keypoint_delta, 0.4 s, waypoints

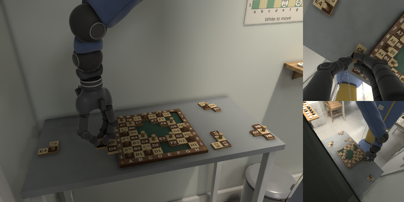R -176 436 607, -1 100 0, 70 1 71, 1, tips 0 -13 177, 15 10 178, -15 11 178. Camera 514, -1 45 89, 100 2 0

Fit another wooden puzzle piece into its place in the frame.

R596498598504500503498500496t500503499i500498499m500497499
